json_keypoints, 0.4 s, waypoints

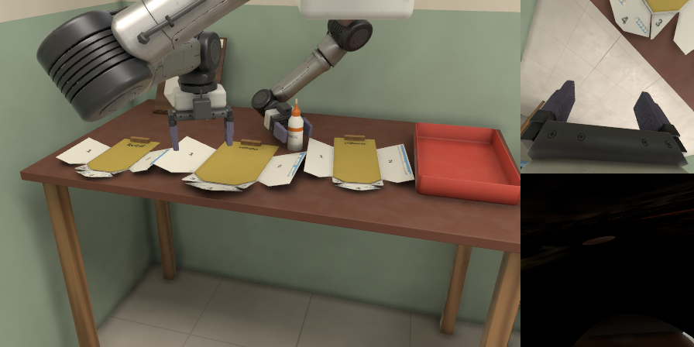R 65 -322 50, -49 85 -21, -87 -50 0, 72. L 270 58 177, 0 0 -100, -97 -25 0, 94. Base. Camera 132 922 516, 3 -90 -43, -100 -3 0
{"right": {"points": [123.6, -423.9, 75.1, 104.9, -299.2, 50.2, 24.9, -345.3, 50.5]}, "left": {"points": [270.4, 58.7, 296.7, 215.2, 44.1, 176.8, 325.6, 72.6, 176.7]}, "base": [0.0, 0.0, 0.000]}

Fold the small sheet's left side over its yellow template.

{"right": {"points": [143.4, -470.1, 167.5, 125.3, -346.9, 139.7, 50.9, -390.0, 131.2]}, "left": {"points": [278.8, 22.5, 293.1, 236.8, -9.0, 171.1, 331.3, 54.6, 175.4]}, "base": [-0.1, 0.1, 0.000]}
